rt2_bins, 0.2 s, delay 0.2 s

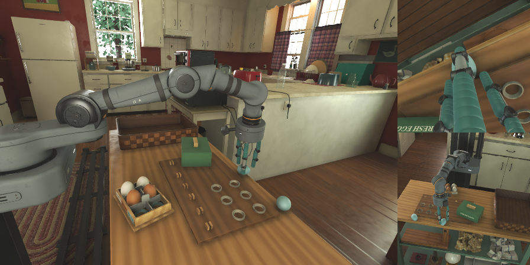R 748 -36 44, 13 14 -98, 24 -97 -11, 53. Base. Camera 277 -580 434, 40 85 -35, 91 -42 4

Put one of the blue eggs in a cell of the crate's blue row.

0 129 128 125 128 128 128 150 128 128 128
